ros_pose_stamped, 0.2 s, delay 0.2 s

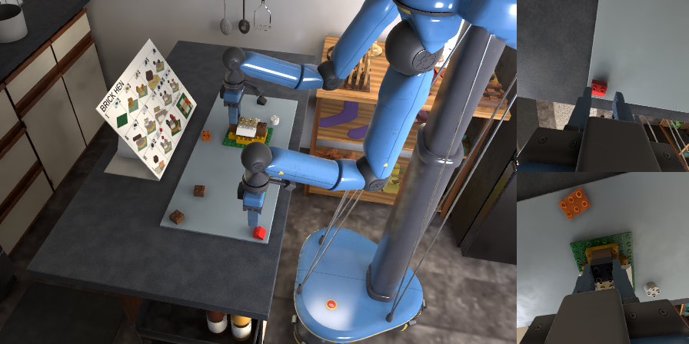R 534 -90 1001, 0 0 -100, -3 -100 0, 30. L 382 319 988, 0 0 -100, 0 -100 0, 35. Base. Camera 251 1058 1910, 12 -70 -71, -98 -19 2
right_pose: {position: {x: 0.5337, y: -0.0897, z: 1.0015}, orientation: {x: -1.000, y: 0.013, z: -0.002, w: 0.001}}
right_gripper: {position: 0.0304}
left_pose: {position: {x: 0.3825, y: 0.3194, z: 0.9877}, orientation: {x: -1.000, y: 0.000, z: -0.001, w: 0.002}}
left_gripper: {position: 0.0345}
base: {forward: 0.0000, left: 0.0000, turn_left: 0.000}

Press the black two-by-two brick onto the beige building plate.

right_pose: {position: {x: 0.5334, y: -0.0896, z: 1.0023}, orientation: {x: -1.000, y: 0.013, z: -0.001, w: 0.001}}
right_gripper: {position: 0.0414}
left_pose: {position: {x: 0.3848, y: 0.3193, z: 0.9882}, orientation: {x: -1.000, y: 0.000, z: -0.001, w: 0.002}}
left_gripper: {position: 0.0455}
base: {forward: -0.0001, left: 0.0000, turn_left: 0.000}
